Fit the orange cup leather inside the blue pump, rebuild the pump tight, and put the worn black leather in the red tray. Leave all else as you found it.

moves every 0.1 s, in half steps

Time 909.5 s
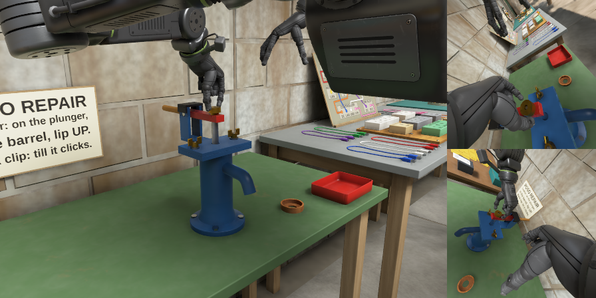C516 R537509467500600500401500514081t513490603i518589604m503590605r489590602l476588586e635473467 L493531445500600500457500410024t513486605i513435605m505463562r491467556l482467550e444491360

Lt500496500i500504500l501500500
L501502497500498500500t499497501i499502501m500500501r500500501l500500501
Li500503500
Lt500498500i500502500
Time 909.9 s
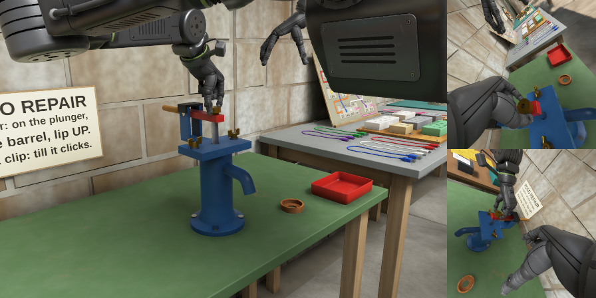C516 R537509467500600500401500514081t513490603i518589604m503590605r489590602l476588586e635473467 L493534445500600500457500410016t513480605i513440605m505464562r492466556l482467550e445492360

L499498498500490500500t501490498i501510498m500500499r500500499l500500499
L501500497500452500500t501484495i502516496m500500497r500500497l501500498
L501500497500408500500t501482494i502518494
L501498497500376500500i502518495m500500497l501500498e512498540
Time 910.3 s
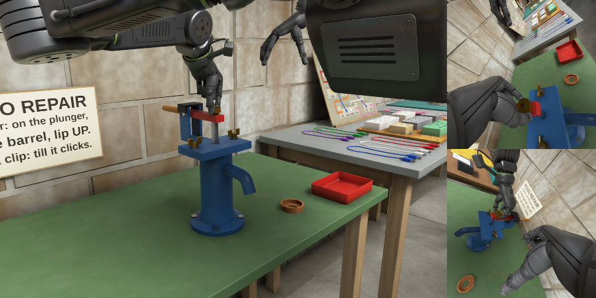C516 R537509467500600500401500514081t513490603i518589604m503590605r489590602l476588586e635473467 L493534445500600499479499402012t512477604i513442605m505464560r492466553l482467549e445493361

L504496498502364499500m500500497r500500498l501500498e520454574
L506496500502370499500i503518495r500500498e528382601
L504498500501378502500t502484495m500500497r500500498l500500498e554310621
L500498500499378503500t503485496i503517495r500500498l500500498e591282627
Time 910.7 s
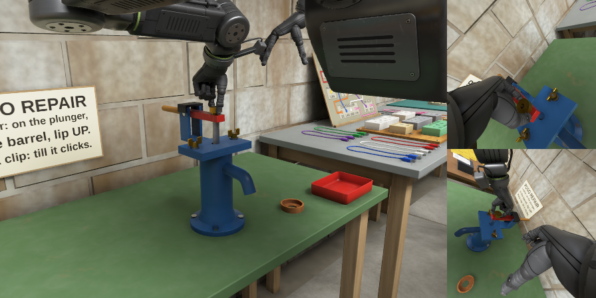C516 R537509467500600500401500514081t513490603i518589604m503590605r489590602l476588586e634473467 L495534445502600499544499410012t511477604i512442605m506464557r492466552l483467547e449478375

L492498497500368504500t505486497i503515496m500500497r500500498e631296623
L490496497500386506500t505487497i502514496r500500498l500500498e630352596
L493496499500426506500t504488497m500499498r500499498l500499498e593412557
Lt501494499i500507499m500499500r500500499l500500499e552456526
